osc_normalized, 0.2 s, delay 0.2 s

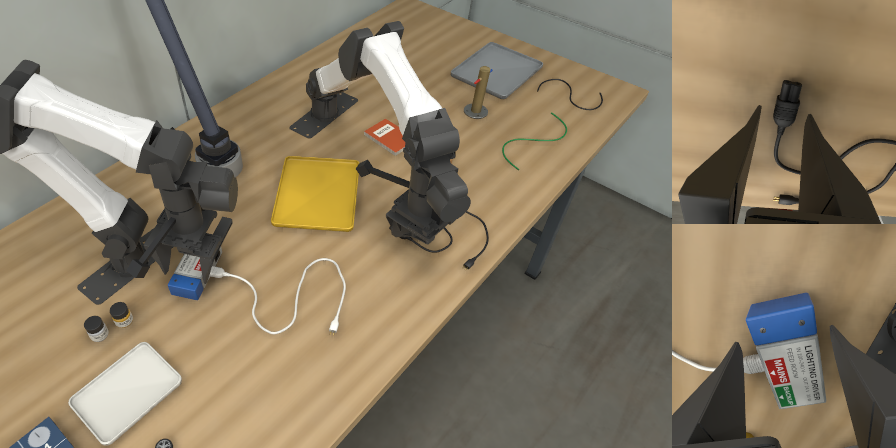R 196 -269 46, -1 -1 -100, -92 -39 2, 75. L 432 82 27, 1 1 -100, 11 99 1, 38. Camera 793 -588 865, -41 53 -74, 79 62 0

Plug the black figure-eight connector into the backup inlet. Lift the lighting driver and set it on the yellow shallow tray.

[-0.002, 0.007, -0.072, 0.000, 0.000, 0.000, -1.00, 0.001, 0.000, -0.017, -0.003, 0.000, -0.008, -0.01]
